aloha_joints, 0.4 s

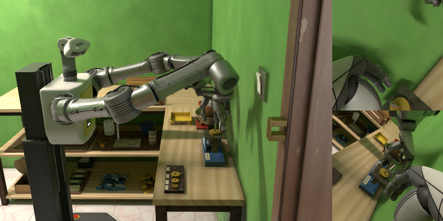R joints 92 65 -62 57 127 -95 -69, 715 -375 1087, 11 0 -99, 2 100 0, 69, tips 12 8 134, 26 93 136, 7 93 136, -11 43 71. L joints 103 23 -73 61 -104 71 -134, 709 -141 1017, 1 0 -100, -96 29 -1, 58, tips 13 -14 134, 26 -89 135, 7 -88 135, -11 -44 68. Torso joints 590. Base. Camera 568 -1561 1556, -4 94 -33, 100 4 -3
[1.806, 0.395, -1.265, 1.056, -1.821, 1.234, -2.337, 0.56, 0.013, -0.014, 0.134, 0.026, -0.089, 0.135, 0.007, -0.088, 0.135, -0.011, -0.044, 0.068, 1.611, 1.126, -1.081, 0.994, 2.211, -1.650, -1.203, 0.67, 0.012, 0.008, 0.134, 0.026, 0.093, 0.136, 0.007, 0.093, 0.136, -0.011, 0.043, 0.071, 0.590, 0.000, 0.000, 0.000]

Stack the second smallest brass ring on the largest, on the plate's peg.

[1.819, 0.379, -1.238, 1.056, -1.826, 1.264, -2.333, 0.56, 0.013, -0.014, 0.134, 0.026, -0.088, 0.135, 0.007, -0.088, 0.135, -0.011, -0.043, 0.070, 1.613, 1.125, -1.082, 0.993, 2.210, -1.651, -1.203, 0.67, 0.012, 0.008, 0.134, 0.026, 0.093, 0.136, 0.007, 0.093, 0.136, -0.011, 0.043, 0.071, 0.589, 0.000, 0.000, 0.000]
